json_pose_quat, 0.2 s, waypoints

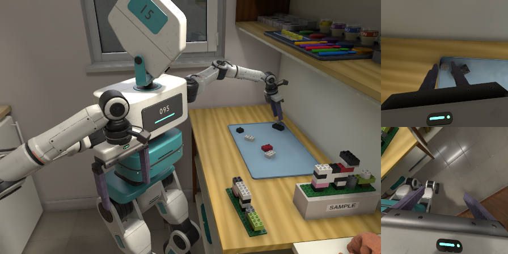R 278 -290 262, 0 0 -100, 0 -100 0, 128. L 231 854 57, 19 29 -94, 83 -55 0, 43. Base. Camera 822 -655 775, -58 68 -45, 77 64 -2
{"right": {"position": [0.278, -0.290, 0.262], "rotation": [0.000, -1.000, 0.000, 0.000], "gripper": 0.128}, "left": {"position": [0.231, 0.854, 0.057], "rotation": [0.083, -0.867, -0.467, -0.153], "gripper": 0.043}, "base": [0.000, 0.000, 0.000]}

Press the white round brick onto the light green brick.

{"left": {"position": [0.231, 0.853, 0.057], "rotation": [0.084, -0.867, -0.466, -0.153]}}
